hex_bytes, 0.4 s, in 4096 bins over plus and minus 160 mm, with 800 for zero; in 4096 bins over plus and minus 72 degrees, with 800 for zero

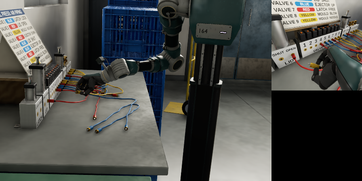R -233 422 1336, -54 78 -32, -64 -14 76, 2, tips 17 34 106, 19 56 108, 7 45 63, -10 43 57, -22 42 51. Base. Camera 492, 1 28 96, 100 -5 0

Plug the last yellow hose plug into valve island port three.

681B5982853F6B6A1BFFF81186B79A8207A9797800800800800800800800800800800800800
